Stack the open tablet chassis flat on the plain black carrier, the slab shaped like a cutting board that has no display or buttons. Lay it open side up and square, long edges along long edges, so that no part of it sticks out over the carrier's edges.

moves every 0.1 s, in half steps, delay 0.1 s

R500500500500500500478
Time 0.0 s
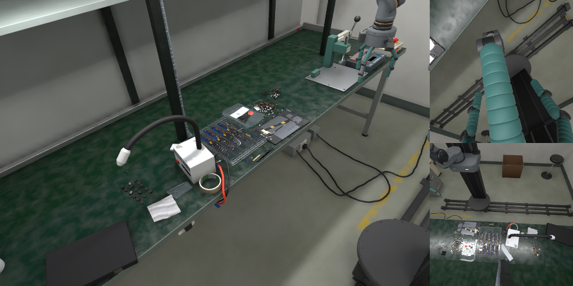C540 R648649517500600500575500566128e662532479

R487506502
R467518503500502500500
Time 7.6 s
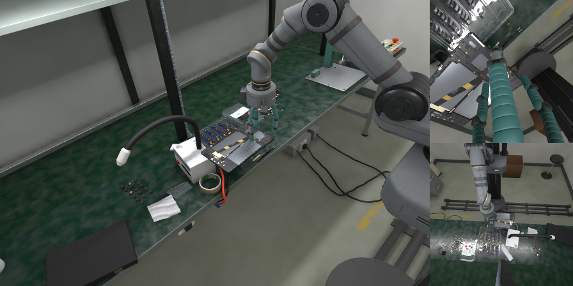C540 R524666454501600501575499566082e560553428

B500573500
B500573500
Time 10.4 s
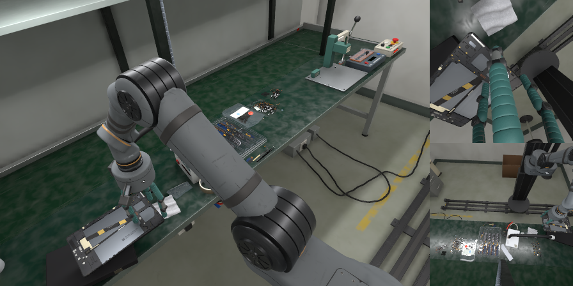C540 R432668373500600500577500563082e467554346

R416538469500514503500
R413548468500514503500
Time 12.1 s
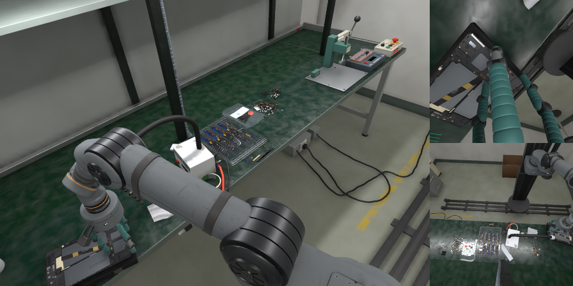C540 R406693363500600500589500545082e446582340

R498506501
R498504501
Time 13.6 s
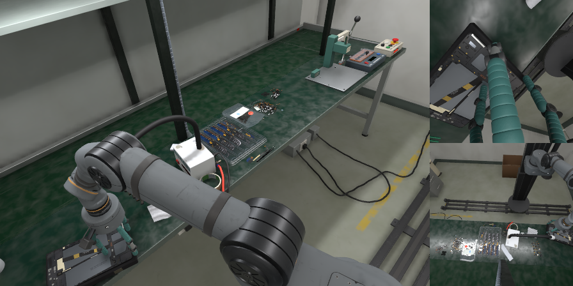C540 R406695363500600501589500545095e445584339

R502460499
R502442499
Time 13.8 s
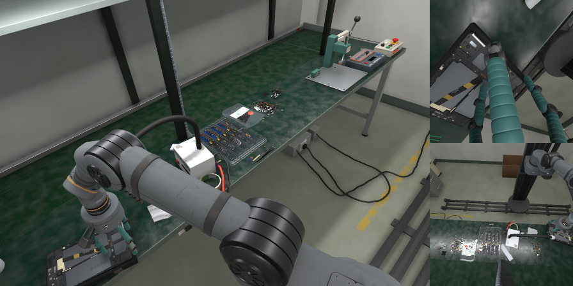C540 R406693363500600501589500545101e446582339

R505424494
R513410485
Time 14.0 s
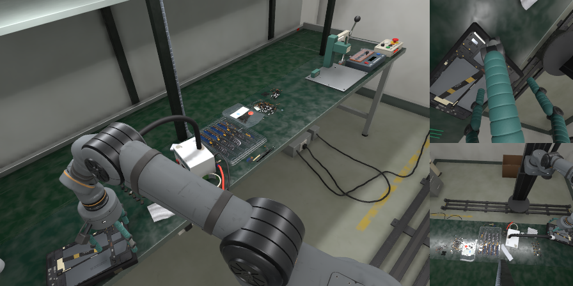C540 R406687363500600501589500545117e447577339

R522404476
R532406466
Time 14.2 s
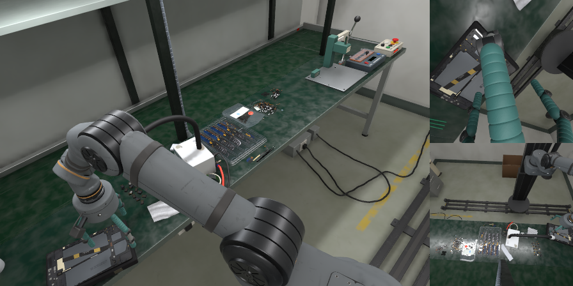C540 R408677362499600501589500545128e449569337

R531420464
R525440471
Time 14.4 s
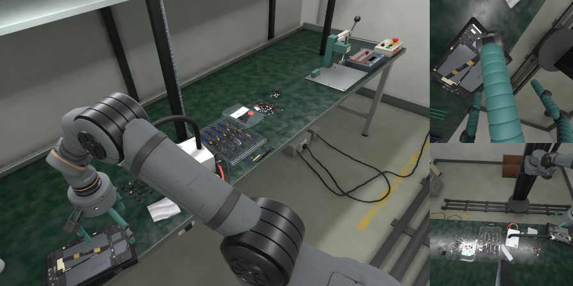C540 R411667358499600501589500545128e454559334

R517464482
R507486492
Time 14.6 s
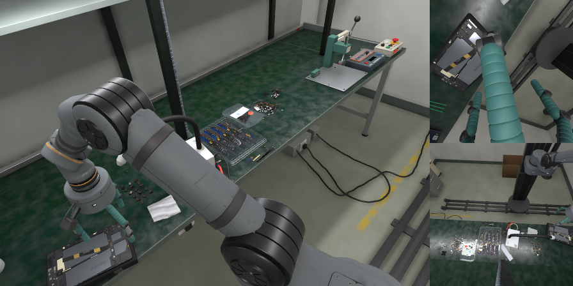C540 R414660355499600502589500545128e457553331

hold
hold
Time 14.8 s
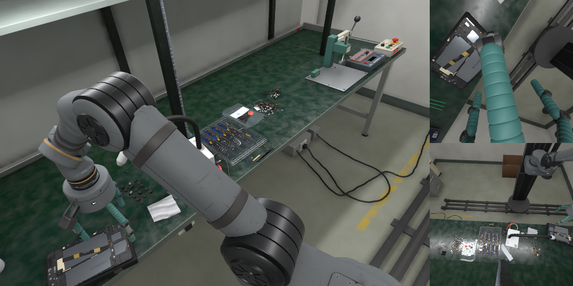C540 R415658354499600501589500545128e458551330

hold
hold
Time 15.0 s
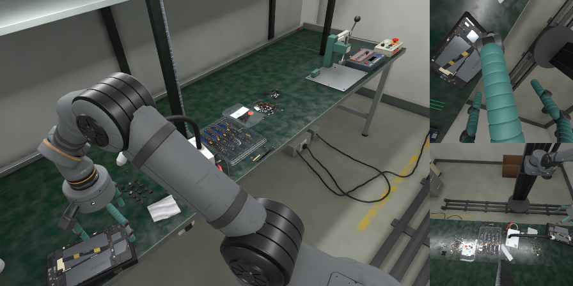C540 R415658354500600501589500545128e458551330

hold
hold
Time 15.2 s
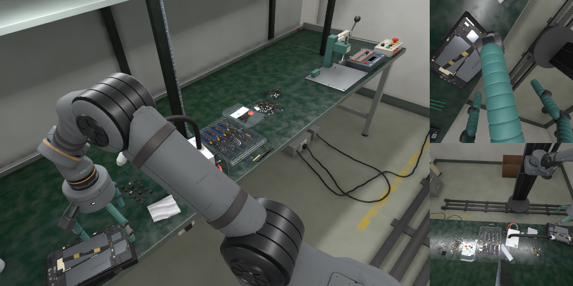C540 R415658354500600501589500545128e458551330

hold
hold
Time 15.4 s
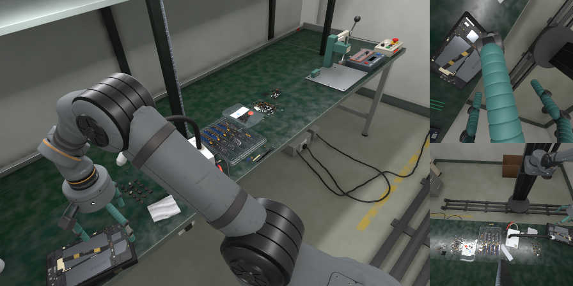C540 R415658354500600501589500545128e458551330

hold
hold
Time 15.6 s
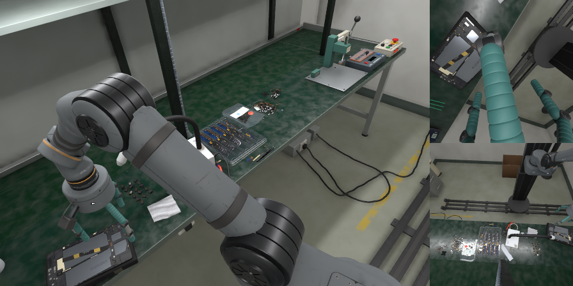C540 R415658354500600501589500545128e458551330

hold
hold
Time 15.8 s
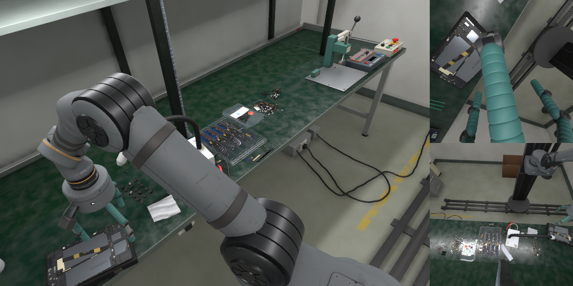C540 R415658354500600501589500545128e458551330

done
